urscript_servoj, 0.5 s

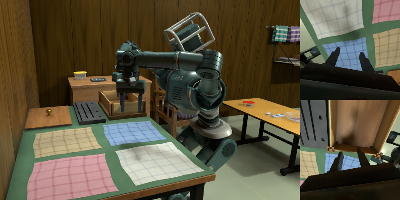R joints 128 31 -106 109 -58 85 -42, 380 -95 133, 0 0 -100, -92 -39 0, 42. L joints 140 47 -125 102 -58 89 -70, 427 247 154, 0 0 -100, 91 -42 0, 59. Torso joints 217. Base. Camera 684 1186 458, -33 -91 -26, -94 33 2
servoj([2.2402, 0.5485, -1.8569, 1.9071, -1.0121, 1.4780, -0.7251]) # right
rq_move(157) # right
servoj([2.4504, 0.8236, -2.1819, 1.7867, -1.0099, 1.5539, -1.2283]) # left
rq_move(117) # left
set_torso([0.217])
set_base([0.000, 0.000, 0.0000])

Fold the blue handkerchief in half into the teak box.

servoj([2.2565, 0.3058, -1.8728, 1.7623, -0.9438, 1.4029, -0.3591]) # right
servoj([2.4289, 0.8740, -2.1609, 1.8717, -1.0464, 1.5398, -0.8903]) # left
rq_move(147) # left
set_base([0.000, 0.000, 0.0002])
